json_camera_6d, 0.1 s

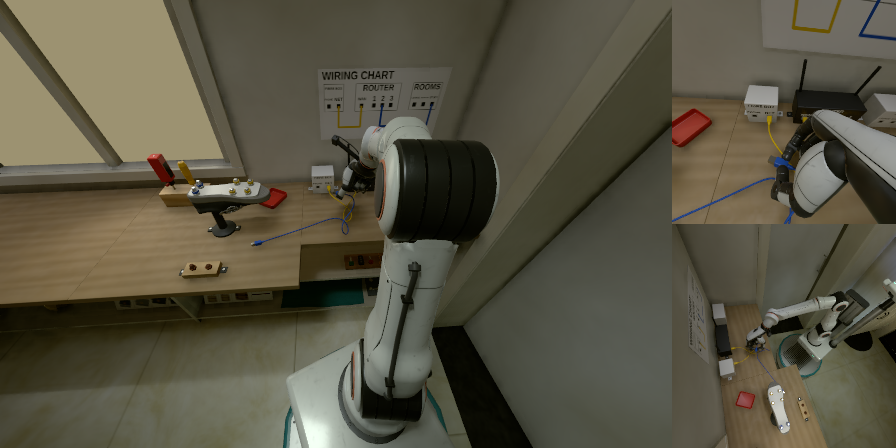R 16 -107 854, -45 71 54, 25 -48 84, 0, tips 26 52 154, 26 82 156, 9 64 89, -14 61 79, -31 60 72. Base. Camera 1424, 0 -71 -71
{"arm": {"position": [0.016, -0.107, 0.854], "rotation": [-0.858, -0.513, -0.038, 0.252, -0.485, 0.838], "gripper": 0.000, "thumb": [0.026, 0.052, 0.154], "index": [0.026, 0.082, 0.156], "middle": [0.009, 0.064, 0.089], "ring": [-0.014, 0.061, 0.079], "little": [-0.031, 0.060, 0.072]}, "base": [0.000, 0.000, 0.000]}

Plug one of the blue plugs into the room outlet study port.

{"arm": {"position": [0.070, -0.124, 0.873], "rotation": [-0.785, -0.609, 0.115, 0.461, -0.449, 0.765], "gripper": 0.000, "thumb": [0.028, 0.069, 0.145], "index": [0.029, 0.064, 0.146], "middle": [0.009, 0.064, 0.089], "ring": [-0.014, 0.062, 0.079], "little": [-0.030, 0.059, 0.072]}, "base": [0.000, 0.000, 0.000]}
